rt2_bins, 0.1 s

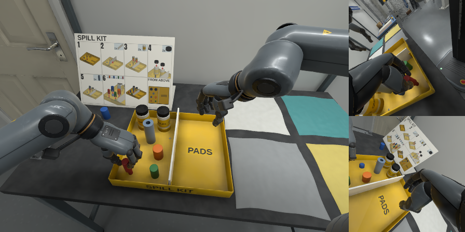R 438 -184 176, 0 0 -100, 96 29 0, 37, tips 17 20 124, 26 74 125, 6 73 124, -15 73 121. L 395 76 78, 1 1 -100, 25 97 1, 15, tips 17 -30 124, 25 -61 124, 6 -62 125, -13 -55 121. Base. Head -11 46. Camera 129 -16 519, 68 -14 -72, -20 -98 0

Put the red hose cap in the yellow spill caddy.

0 128 128 128 128 128 128 158 128 128 128 128 128 128 128 128 128 128 128 128 128 128 127 129 128 128 255 128 128 128 128 128 128 128 128 128 128 128 128 128 128 128 128 128
